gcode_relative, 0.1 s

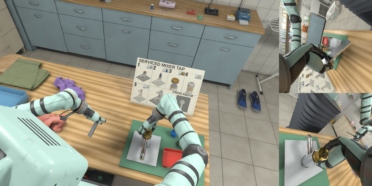R 473 -172 142, 0 1 -100, -64 77 1, 42, tips 12 11 104, 18 65 105, 3 66 105. L 433 70 211, 41 -10 -91, 24 97 0, 19, tips 12 -22 104, 17 -53 106, 3 -54 105. Base. Camera -51 -203 1001, 67 11 -74, 23 -97 6

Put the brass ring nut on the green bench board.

T1 G91 G1 X-0.5 Y-0.4 Z0.2 A0.0 B0.0 C0.0 S26.7
T2 G91 G1 X-0.5 Y-0.3 Z0.2 A0.0 B0.0 C0.0 S4.4
